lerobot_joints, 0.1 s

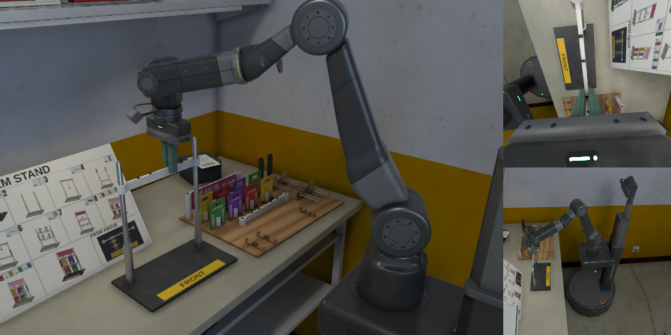R joints -25 32 70 0 78 119, 570 168 269, 0 0 -100, 100 -7 0, 5. Torso joints 467. Base. Camera -225 885 708, 56 -73 -38, -79 -61 1
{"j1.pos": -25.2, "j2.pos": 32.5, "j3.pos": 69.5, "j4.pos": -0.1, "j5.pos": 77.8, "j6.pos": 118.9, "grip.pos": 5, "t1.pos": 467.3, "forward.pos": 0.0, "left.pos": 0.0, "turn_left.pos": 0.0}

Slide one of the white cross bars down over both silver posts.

{"j1.pos": -25.2, "j2.pos": 34.9, "j3.pos": 73.6, "j4.pos": -0.1, "j5.pos": 71.2, "j6.pos": 118.9, "grip.pos": 0, "t1.pos": 467.3, "forward.pos": 0.0, "left.pos": 0.1, "turn_left.pos": 0.0}
